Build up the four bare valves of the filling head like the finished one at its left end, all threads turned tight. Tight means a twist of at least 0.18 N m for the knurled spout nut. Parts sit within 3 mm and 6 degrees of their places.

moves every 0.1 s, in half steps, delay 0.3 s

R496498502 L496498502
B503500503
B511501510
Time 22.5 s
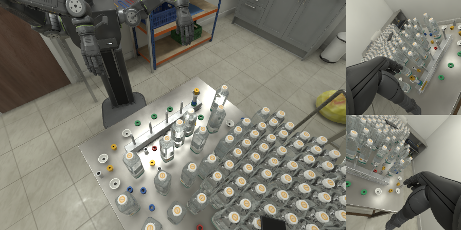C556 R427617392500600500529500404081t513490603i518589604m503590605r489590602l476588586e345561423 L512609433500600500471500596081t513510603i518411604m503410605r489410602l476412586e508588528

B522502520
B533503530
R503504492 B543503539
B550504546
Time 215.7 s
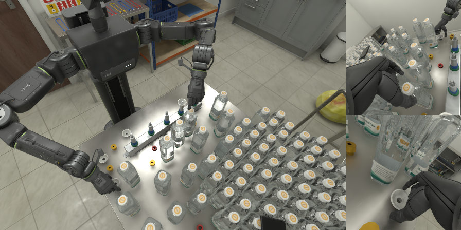C556 R439700294514598514570500429037t512505605i513573606m506536562r492534555l482533550e354623330 L520643366486599500504500600036t513494604i512427605m505463563r492466555l482468550e542614461

R500500502
Rt500503500i500495500
Rt500503500i500495500
Rt500503500i500495500
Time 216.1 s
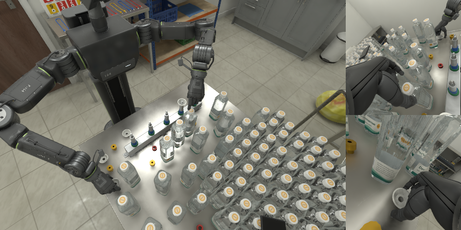C556 R439702294515598514570500429030t512509605i513567606m506536562r492534555l482533550e355624329 L520643366486599500504500600036t513494604i512427605m505463563r492466555l482468550e542614461

Rt500504500i500494500
Rt500505500i500494500
Ri500494500
Rt500503499i500497499
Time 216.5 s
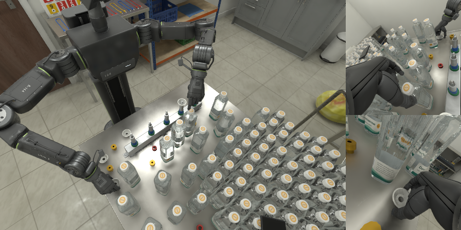C556 R439702294515598514570500429024t513513605i513562606m506536562r492534555l482533550e355624329 L520643366486599500504500600036t513494604i512427605m505463563r492466555l482468550e542614461

Rt501508499i501492498m500500499r500500499l500500499
Rt501513498i502488497m500500497r500500497l501500498
Rt501513498
Rt501513498i502488497m500500497l501500498
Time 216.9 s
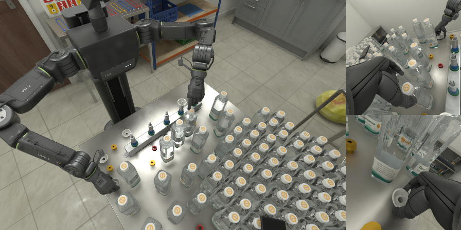C556 R439702294515598514570500429021t513514605i513559605m506536562r492534555l482533550e355624329 L520643366486599500504500600036t513494604i512427605m505463563r492466555l482468550e542614461

Ri501488497m500500497r500500498l501500498
R500484502r500500498
R500456502m500500497r500500498l500500498
R500418502
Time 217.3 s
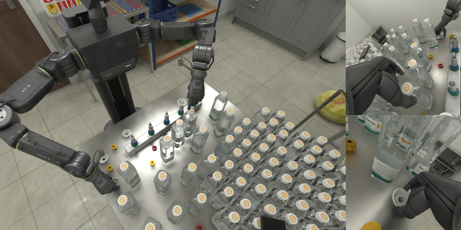C556 R439702294515598514570500429017t513517604i514557605m506536558r492534553l483533547e355624329 L520643366486599500504500600036t513494604i512427605m505463563r492466555l482468550e542614461

R498384502m500500498r500500498l500500498e471464514
R498362504e473462514
R498350504500498500500m500501498r500500498l500501498e477460514
R500346504500496500500e479462514
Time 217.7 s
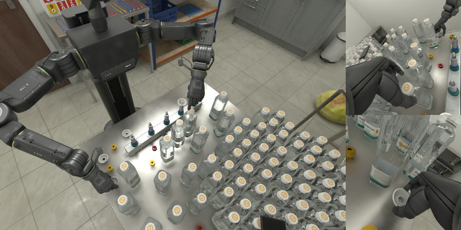C556 R439694294515598514570500428018t513517604i513557605m506536555r492534551l482533545e353622330 L520643366486599500504500600036t513494604i512427605m505463563r492466555l482468550e542614461

R501344508500494500500e487462511
R508350519500492500500r500501499l500501499
R516360543
R528388572502492500500
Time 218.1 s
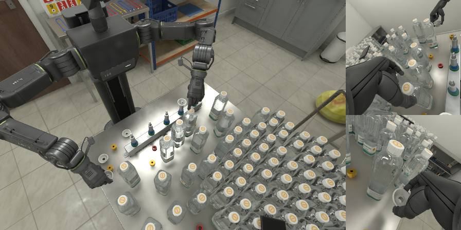C556 R439670294515598514570500429018t513517604i513557605m506537553r492534548l482534543e348616333 L520643366486599500504500600036t513494604i512427605m505463563r492466555l482468550e542614461

R539432603
R549480624500492500500r499501499
R551522632e527484490
R551546632500494500500e537486485
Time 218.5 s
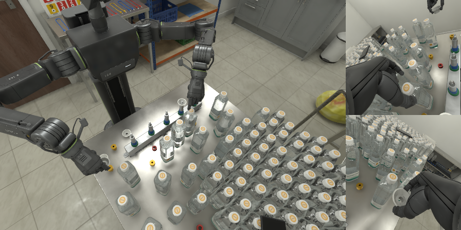C556 R442649301514598515573500432018t513517604i513557605m506537553r492535548l482535543e347611334 L520643366486599500504500600036t513494604i512427605m505463563r492466555l482468550e542614461

R549556628e547488480
R544556619e554490477
R537548601502498500500
R526536576
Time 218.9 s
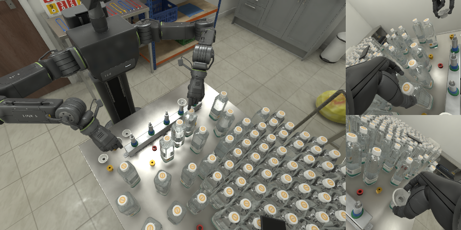C556 R451652322514598514575499434018t513517604i513557605m506537553r491536547l482535543e350608333 L520643366486599500504500600036t513494604i512427605m505463563r492466555l482468550e542614461

R516522545
L498498502
R501502508
hold
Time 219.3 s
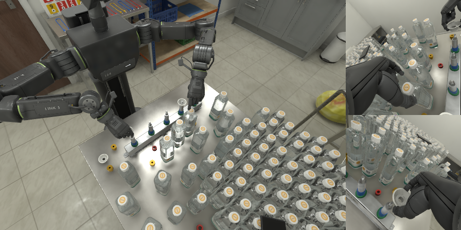C556 R457659337513598515576500435018t513517604i513557605m506537553r491536547l482535543e359607330 L520643366486599500504500600036t513494604i512427605m505463563r492466555l482468550e542614461

hold
R500508500
R502520498
R502530498
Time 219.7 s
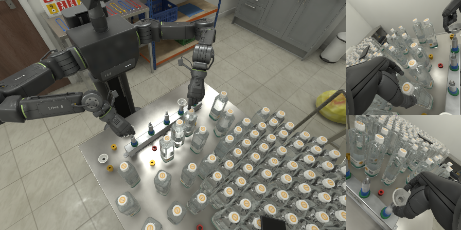C556 R457660339513598515576500435018t513517604i513557605m506537553r491536547l482535543e360607329 L520643366486599500504500600036t513494604i512427605m505463563r492466555l482468550e542614461

R500532500
R498534502
R498532502
R498528502
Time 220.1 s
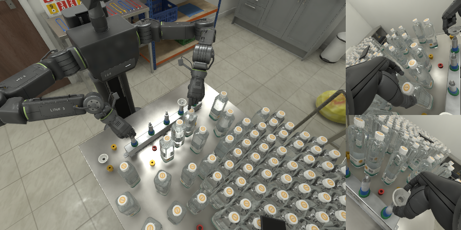C556 R458664338513598516576500435018t513517604i513557605m506537553r491536547l482535543e361608329 L520643366486599500504500600036t513494604i512427605m505463563r492466555l482468550e542614461

R498522502
hold
hold
hold
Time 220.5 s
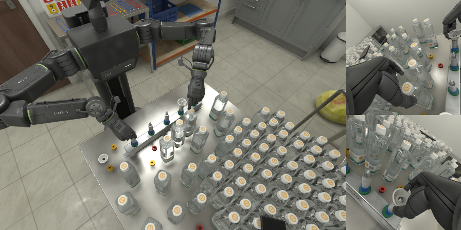C556 R458669338513598516576500435018t513517604i513557605m506537553r491536547l482535543e362610328 L520643366486599500504500600036t513494604i512427605m505463563r492466555l482468550e542614461

hold
Rt501506499i501494499
R500502502t500499500i500499500
Ri500501500
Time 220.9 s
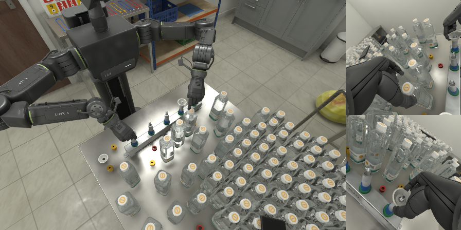C556 R458670338513598515576500435018t513517604i513557605m506537553r491536547l482535543e362611328 L520643366486599500504500600036t513494604i512427605m505463563r492466555l482468550e542614461

Rt500499500i500501500
R498500500t500499500i500502500
Rt500498500i500503500
Rt500491500i500511500m500499503r500500502l500500502
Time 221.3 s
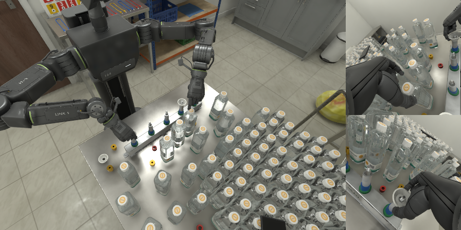C556 R458670338513598515576500435021t513515604i513559605m506537553r491536547l482535543e362611328 L520643366486599500504500600036t513494604i512427605m505463563r492466555l482468550e542614461

R498492502t500490500i500513500m500500505r500499503l500499502
R494468497502496500500t500494500m500500506r500499506l501498505
R483444487504492498500t500498500m500500505l500499503e463480515
R451442470506482496500m500500504e424492532
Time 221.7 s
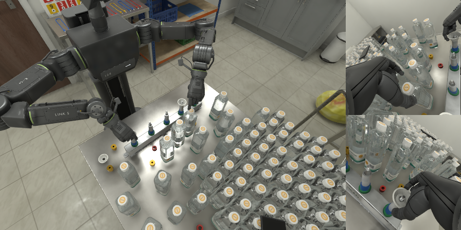C556 R458670338513598516576500435029t513510604i513566605m506537554r491535548l482535543e362611328 L520643366486599500504500600036t513494604i512427605m505463563r492466555l482468550e542614461

R420464456510472495500t500499500i500501500m500500503r500500502l500500501
R399506448513464493500l501500501
R393542447515460493500r500500502
R395570449515456491500l500500501
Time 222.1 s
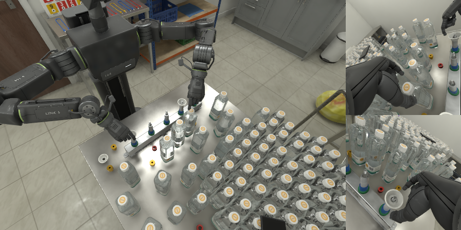C556 R453663335513597518579501439037t512506604i513573605m506537561r491534553l481533547e357609330 L520643366486599500504500600036t513494604i512427605m505463563r492466555l482468550e542614461

R400584452515456491500l500500501
R404592456513458491500r500499501l500500501
R410592459511462493500
R425586466510470495500l501500501
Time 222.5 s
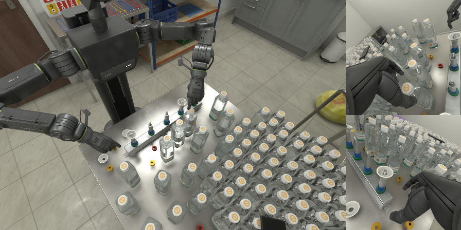C556 R436670327512595530591502459038t512505604i513573605m506537562r491534555l482533548e339618338 L520643366486599500504500600036t513494604i512427605m505463563r492466555l482468550e542615461

R446574476506478498500
R469550487
R486526497500494500500
hold
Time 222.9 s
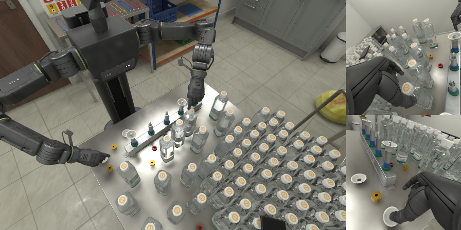C556 R422684321509592539597500478038t513505604i513573605m506537562r491533556l482533549e334623342 L520643366486599500504500600036t513494604i512427605m505463563r492466555l482468550e542615461

hold
hold
hold
hold
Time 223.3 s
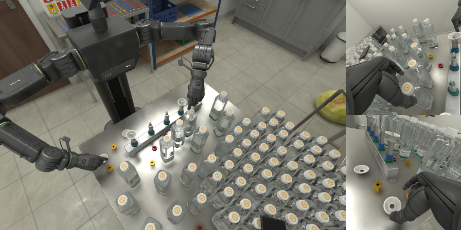C556 R420689320507591540598500481038t513505604i513573605m506537562r491533556l482533550e335624342 L520643366486599500504500600036t513494604i512427605m505463563r492466555l482468550e542615461

hold
hold
hold
R503518508
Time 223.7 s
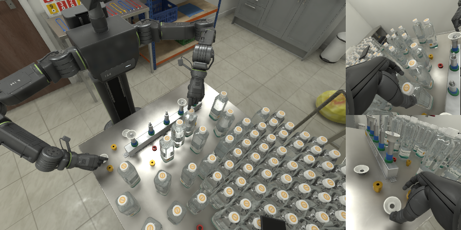C556 R420689320507591540598500481038t513505604i513573605m506537562r491533556l482533550e335624342 L520643366486599500504500600036t513494604i512427605m505463563r492466555l482468550e542615461

R503538514
R503552518
R501552518
R501544516
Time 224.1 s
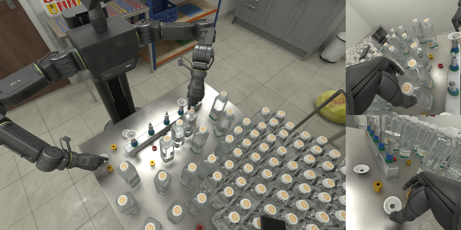C556 R420690320507591540598500481038t513505604i513573605m506537562r491533556l482533550e335624342 L520643366486599500504500600036t513494604i512427605m505463563r492466555l482468550e542615461

R501534514t500503500i500497500
R501522510t500505500i500494500
R500512506t500505500
R500506504t500504500i500495500
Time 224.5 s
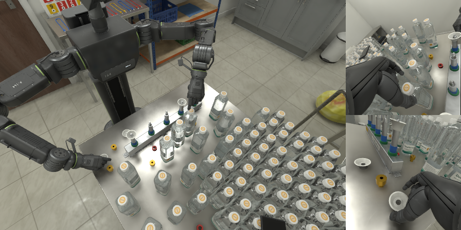C556 R420698322507591540598500482038t513505604i513573605m506537562r491533556l482533550e337625340 L520643366486599500504500600036t513494604i512427605m505463563r492466555l482468550e542615461

Rt500504500i500495500
Rt500504500i500495500
Rt500504500i500495500
Rt500504500i500495500
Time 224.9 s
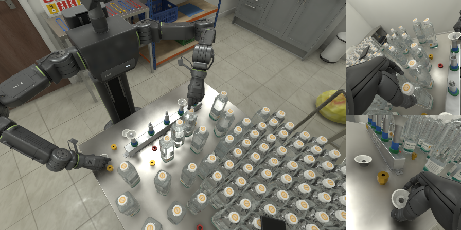C556 R420701323507591540598500481030t513509604i513568605m506537562r491533556l482533550e337626339 L520643366486599500504500600036t513494604i512427605m505463563r492466555l482468550e542615461

Rt500504500i500495500
Rt500504500i500495500
Rt500503500i500498500
Rt501507499i501494499m500500499r500500498l500500499
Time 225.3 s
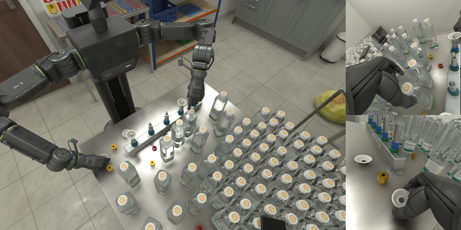C556 R421701323507591540598500481022t513514604i513561605m506537562r491533556l482533550e337626339 L520643366486599500504500600036t513494604i512427605m505463563r492466555l482468550e542615461

Rt501511498i501490497m500500497l500500498
R498480502r500500497
R498448502t500512498i501488497m500500497l501500498
R504408506500504500500i501489498m500500497r500500498l501500498
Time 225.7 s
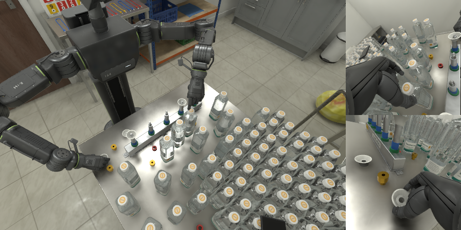C556 R421701323507591540598500481020t513516604i513559605m506537562r491533555l482533549e337626339 L520643366486599500504500600036t513494604i512427605m505463563r492466555l482468550e542615461

R511374509500506500500r500500498
R528356520500510500500t501512498i502488498m500500497r500500498l500500498
R549356530500512500500r500500498l500500498
R574370546502514500500m500500498r500500498
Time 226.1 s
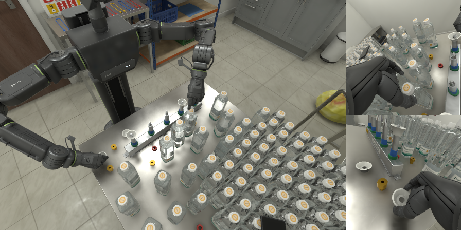C556 R421695323508591540598500481018t513517604i513558605m506537558r491533553l483533547e335625341 L520643366486599500504500600036t513494604i512427605m505463563r492466555l482468550e542615461

R599390558502516500500m500500498r500500498l500501498e543466466
R616414569502516498500e568458450
R629434576500516498500e589450440
R633452581500516498500m500501499r500501499l500501499e607444439
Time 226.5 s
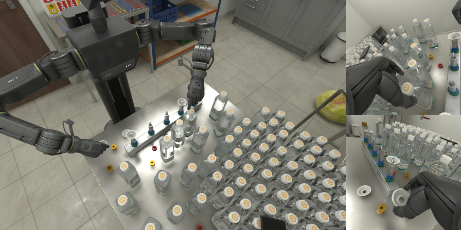C556 R429670328510591539596500474018t512517604i514558605m506537555r492533550l482533545e333623343 L520643366486599500504500600036t513494604i512427605m505463563r492466555l482468550e542615461

R637460583500516498500e628436441
R637468583502516498500
R637474581502514498500
R620492572502512498500t502512498r500501499
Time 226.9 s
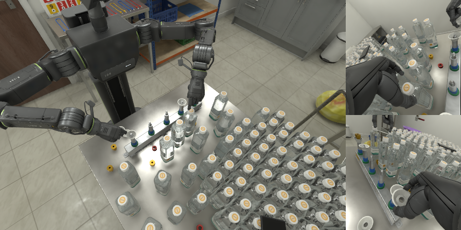C556 R450660339514592538594500465018t512517604i514558605m506538553r492533549l482535543e345615335 L520643366486599500504500600036t513494604i512427605m505463563r492466555l482468550e542614461

R593516558
R559528539
R530524520
R511512507500502498500
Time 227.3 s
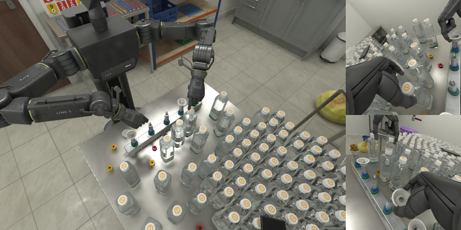C556 R471656351516592537591500458018t513517604i514558605m506538553r492534548l482535543e368606327 L520643366486599500504500600036t513494604i512427605m505463563r492466555l482468550e542614461

hold
hold
R498500502
hold
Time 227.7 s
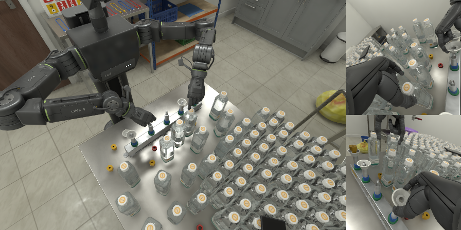C556 R477660355518591537590500457018t513517604i514558605m506538553r492535547l482535543e377606326 L520643366486599500504500600036t513494604i512427605m505463563r492466555l482468550e542614461

R498502502
R498512498
R498524498
R498534496e508512497
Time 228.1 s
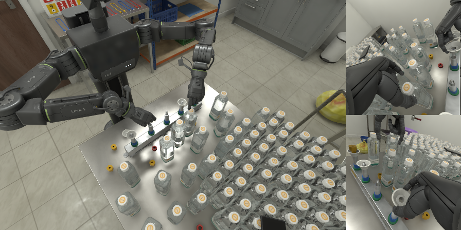C556 R477660355518591537590500457018t513517604i514558605m506538553r492535547l482535543e377606326 L520643366486599500504500600036t513494604i512427605m505463563r492466555l482468550e542614461

R498536498
R498536500
R498532502
R498528502
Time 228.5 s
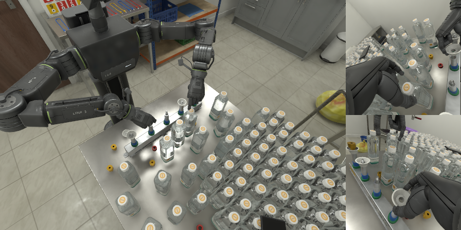C556 R477664354518591537590500457018t513517604i514558605m506538553r492535547l482535543e378608325 L520643366486599500504500600036t513494604i512427605m505463563r492466555l482468550e542614461

R498522502
hold
R498506502
hold
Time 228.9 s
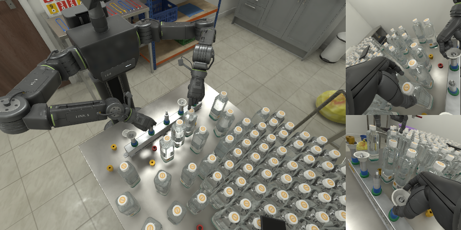C556 R477669354518591537590500457017t513517604i514557605m506538553r492535547l482535543e379610325 L520643366486599500504500600036t513494604i512427605m505463563r492466555l482468550e542614461

hold
hold
R498502500t500506499i500495499r500501500
Rt500499500i500499500r500500499
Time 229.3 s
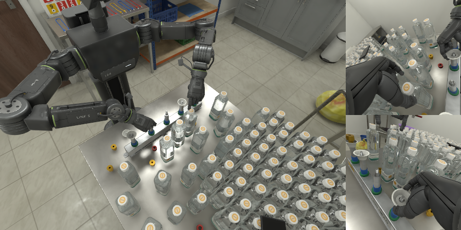C556 R477670354518591537590500457017t513518604i514557605m506538553r492535547l482535543e379611324 L520643366486599500504500600036t513494604i512427605m505463563r492466555l482468550e542614461

Ri500501500r500499500
Rt500499500i500502500r500499500
Rt500498500i500502500
Rt500497500i500503500
